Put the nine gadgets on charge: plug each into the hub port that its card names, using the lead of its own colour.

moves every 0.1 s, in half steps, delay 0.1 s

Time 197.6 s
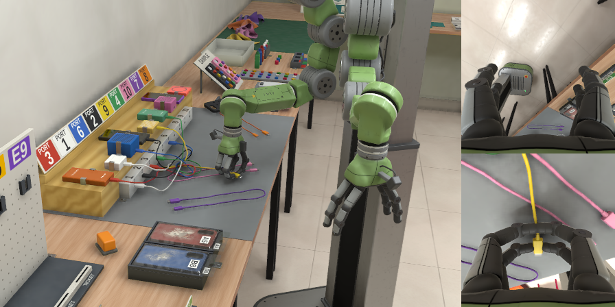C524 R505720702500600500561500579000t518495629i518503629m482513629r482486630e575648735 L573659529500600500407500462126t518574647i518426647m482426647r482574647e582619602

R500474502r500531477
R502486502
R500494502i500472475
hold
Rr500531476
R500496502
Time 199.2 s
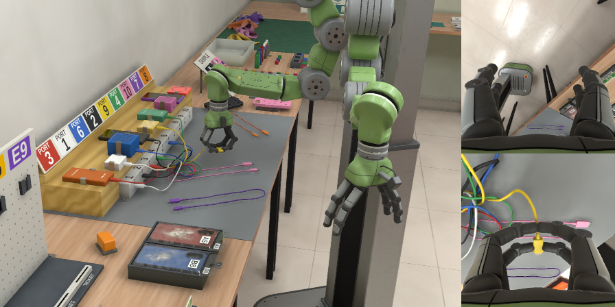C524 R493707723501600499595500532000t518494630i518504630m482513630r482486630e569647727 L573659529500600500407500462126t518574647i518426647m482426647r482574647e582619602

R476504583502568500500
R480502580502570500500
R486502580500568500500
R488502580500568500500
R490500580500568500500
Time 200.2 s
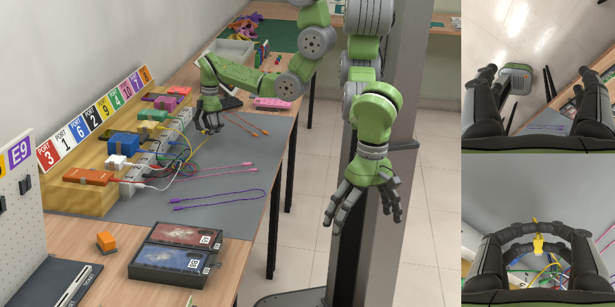C524 R484708765498600497562499421000t518494630i518504631m482513630r482486630e553649730 L573659529500600500407500462126t518574647i518426647m482426647r482574647e582619602

R506506594500568500500
R510510598502566500500
R516516600502564500500
R514522602502560502500
R490528592502548502500
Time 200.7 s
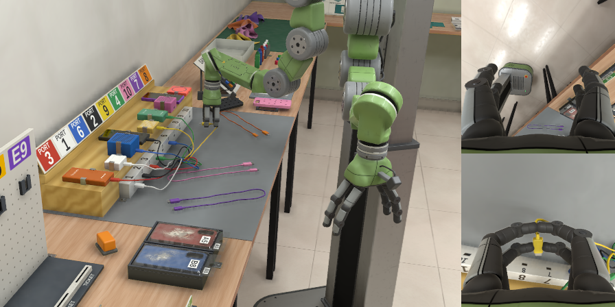C524 R486711792496600498500498400000t518494630i518505631m482513630r482486630e544649741 L573659529500600500407500462126t518574647i518426647m482426647r482574647e582619602

R462528577502534500500
R445524553502516500500
R445520531
R456512515
R470506507
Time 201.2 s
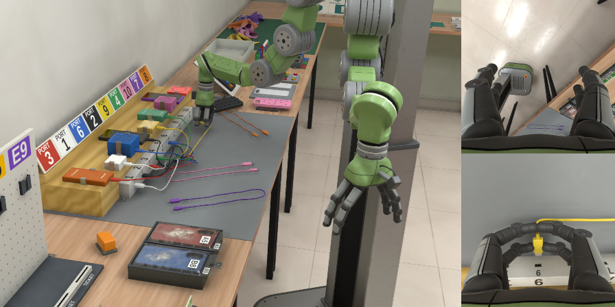C524 R477718806496600500478499402000t518494630i518505631m482513630r482486630e533645752 L572659529500600500407500462126t518574647i518426647m482426647r482574647e582619602

R484502502
hold
hold
hold
R496496498500498498500
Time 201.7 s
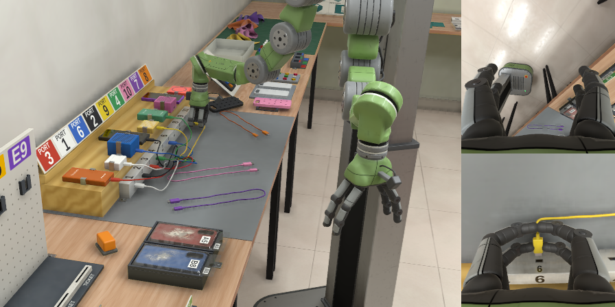C524 R473719808496600500478499402000t518494630i518505631m482513630r482486630e530644755 L573659529500600500407500462126t518574647i518426647m482426647r482574647e582619602

R494494498
R492494500
R492498502
R492498502
R492500502
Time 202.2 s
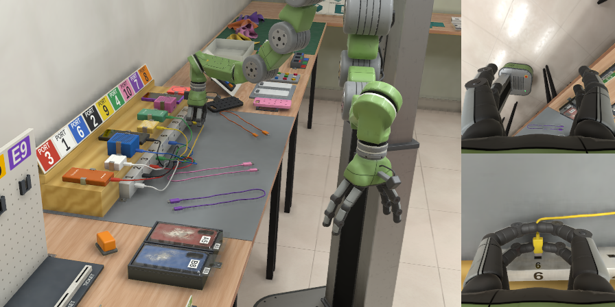C524 R471718808497600500479499402000t518494630i518505631m482513630r482486630e528643755 L572659529500600500407500462126t518574647i518426647m482426647r482574647e582619602

R492500502
R492498502
R490498504
R486498504
R482496504r500530477
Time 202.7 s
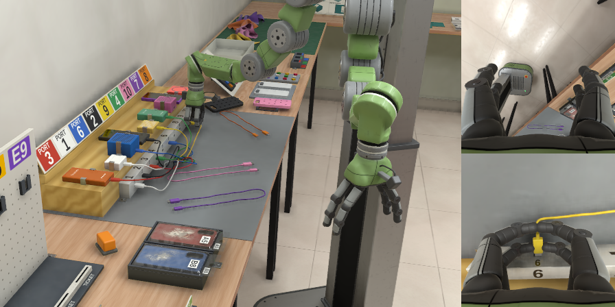C524 R469718808497600500479499402000t518494630i518504631m482513630r482487629e527642757 L573659529500600500407500462126t518574647i518426647m482426647r482574647e582619602

R478494505
R474494507
R472494507
R472494507
Rm500470476
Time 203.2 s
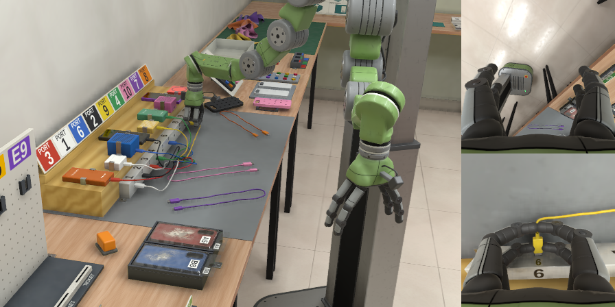C524 R468718808497600499479499402000t518494630i518505630m482512630r482487630e525640758 L574659529499600500407500462126t518574647i518426647m482426647r482574647e582619602

R490494502
R494494502
R496494502
R494494500
hold
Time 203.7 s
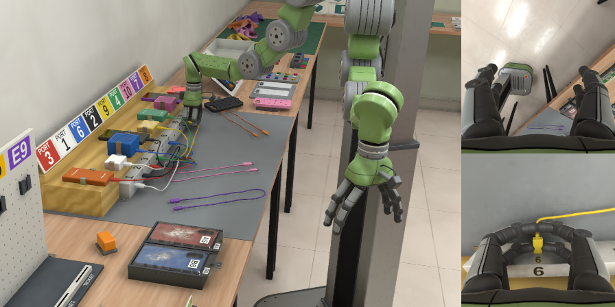C524 R467719809497600500479499402000t518494630i518504630m482512630r482487630e525640758 L573659529500600500407500462126t518574647i518426647m482426647r482574647e582619602

hold
Ri500470473m500471477
Rt500513489i500479482m500478484r500523485
Rt500498497i500499495m500495496r500507496
Rt500487501i500515499m500508500r500494500
Rt500485501i500517500m500509500r500492501
Rt500486502i500517502m500510501r500492501
